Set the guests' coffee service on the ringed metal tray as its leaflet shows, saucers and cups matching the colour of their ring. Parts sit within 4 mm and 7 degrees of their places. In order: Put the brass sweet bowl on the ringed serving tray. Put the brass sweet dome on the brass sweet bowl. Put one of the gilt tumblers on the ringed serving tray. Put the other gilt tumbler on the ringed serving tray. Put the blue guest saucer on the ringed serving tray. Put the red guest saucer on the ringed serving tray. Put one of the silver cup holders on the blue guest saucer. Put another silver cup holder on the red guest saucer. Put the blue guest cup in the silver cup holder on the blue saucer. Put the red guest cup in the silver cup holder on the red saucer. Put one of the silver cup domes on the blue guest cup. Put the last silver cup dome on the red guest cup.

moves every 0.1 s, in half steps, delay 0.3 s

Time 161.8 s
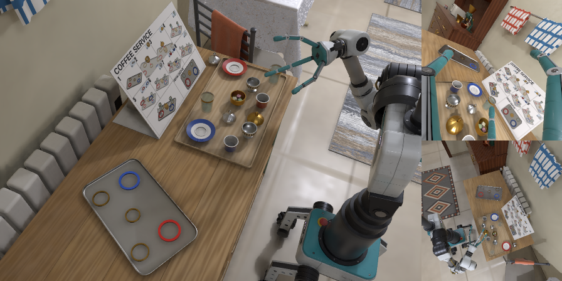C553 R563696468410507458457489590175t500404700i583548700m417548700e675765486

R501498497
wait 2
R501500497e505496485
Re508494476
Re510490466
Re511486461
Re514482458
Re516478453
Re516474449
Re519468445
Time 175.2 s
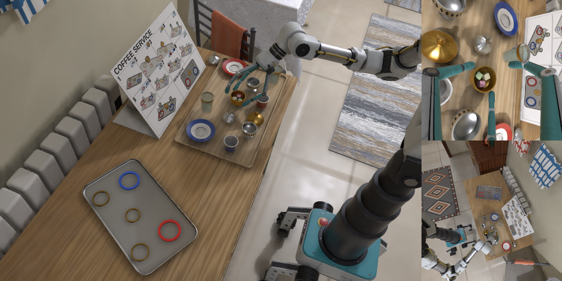C553 R535749490440576475432468566082t500453700i541523700m459524700e668710495

Rt500508500i492496500m507496500
Rt500501500i498499500m502499500
Rt500506499i492496499m508495499
Rt500503500i498499500m502499500
Rt500505500i495497500m504497500
Rt500501500i498499500m503498500
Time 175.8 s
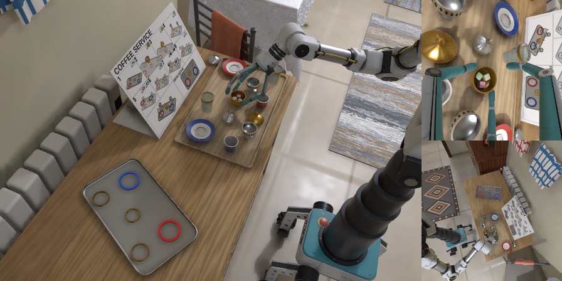C553 R534750490440576475432468566072t500457700i537521700m463521700e668710494

Rt500505499i493496498m509494498
Rt500506499i493496498m510494498
Rt500508499i493496499m510493498
Rt500509499i495497500
Rm507491499
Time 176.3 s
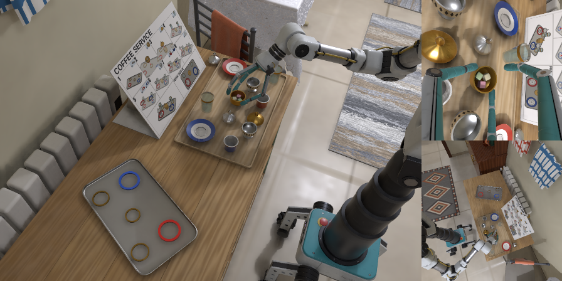C553 R535750490440576475432468566062t500460699i529517698m467520699e668710494

hold
Rt500507499i501500500m506490499
Rt500505499i503501500m505491498
R501494497t500504500i505503501m503493499
R501488497t500504500m503494499
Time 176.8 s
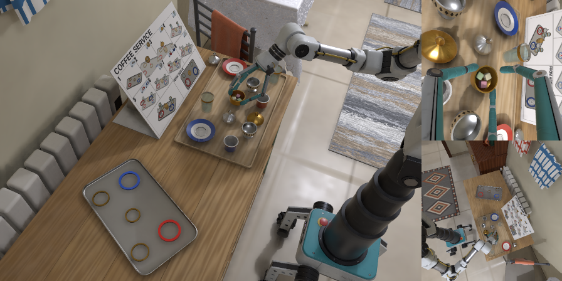C553 R535750490440576475432468566056t500461699i523513698m468521700e668710494

R501476497t500506499i499500500m507492498
R499458496t500508498i496498499m509492498
R496440489
R484424470t500508499m509491498
R473418448500502500500
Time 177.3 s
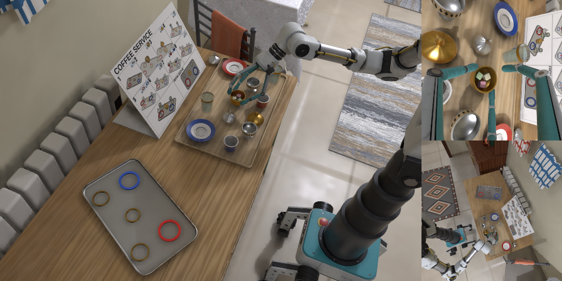C553 R535748490440576475432468566059t500461700i526515699m467520700e667709495

R456424421
R446440401m508490498
R436460385
R433474378t500507499i501500500m507491498
R430488375t500506499
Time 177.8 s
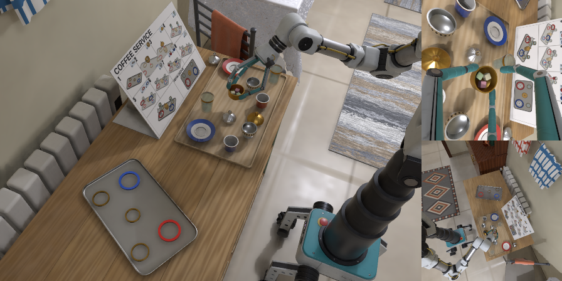C553 R530735482440576476433468567056t500461699i523514698m467520700e659710495

R429498373500502500500
R430506375
R432514374
R432516374t500508499i499500500m508490498
R432520374
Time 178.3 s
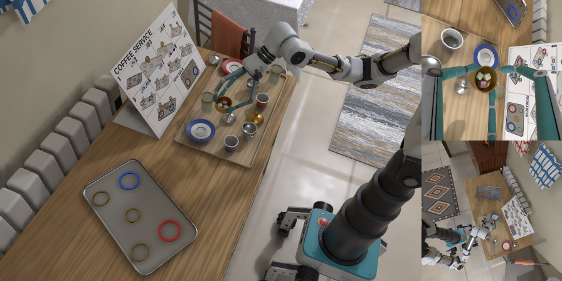C553 R517732459440576476433468567057t500461699i524514698m467520700e642714483

R434522380499502503500
R439524388
R447522403
R457518418
R467514438
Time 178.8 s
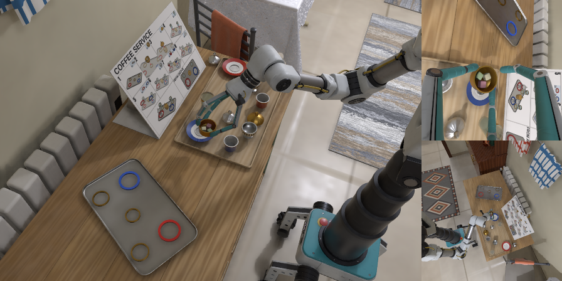C553 R503736436440576476433468568056t500461699i523514698m467520700e628717467

R476508456
R487504473
hold
hold
hold
